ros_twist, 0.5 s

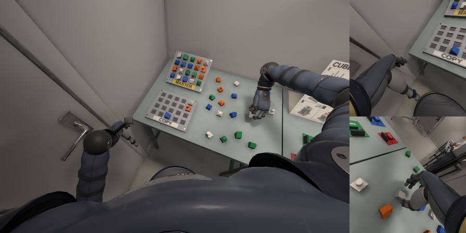R 386 -507 55, 0 0 -100, -97 24 0, 40, tips 15 19 124, 24 74 125, 6 74 125, -10 40 66, -21 39 59. L 355 154 93, -5 -32 -94, -91 -37 17, 96, tips 15 12 123, 21 -106 124, 4 -106 125, -13 -107 122, -28 -104 102. Base. Camera 114 -11 653, 47 -8 -88, -17 -99 0

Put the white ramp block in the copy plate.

right_twist: {linear: {x: 0.000, y: 0.004, z: -0.051}, angular: {x: 0.00, y: 0.00, z: 0.00}}
right_gripper: {position: 0.038}
right_thumb: {thumb_x: 0.000, thumb_y: 0.004, thumb_z: 0.000}
right_index: {index_x: 0.000, index_y: -0.004, index_z: 0.000}
right_middle: {middle_x: 0.000, middle_y: -0.004, middle_z: 0.000}
right_ring: {ring_x: 0.000, ring_y: 0.000, ring_z: 0.000}
right_little: {little_x: 0.000, little_y: 0.000, little_z: 0.000}
left_twist: {linear: {x: 0.000, y: 0.000, z: 0.000}, angular: {x: 0.00, y: 0.00, z: 0.00}}
left_gripper: {position: 0.096}
left_thumb: {thumb_x: 0.000, thumb_y: 0.000, thumb_z: 0.000}
left_index: {index_x: 0.000, index_y: 0.000, index_z: 0.000}
left_middle: {middle_x: 0.000, middle_y: 0.000, middle_z: 0.000}
left_ring: {ring_x: 0.000, ring_y: 0.000, ring_z: 0.000}
left_little: {little_x: 0.000, little_y: 0.000, little_z: 0.000}
cmd_vel: {linear: {x: 0.000, y: 0.000}, angular: {z: 0.000}}
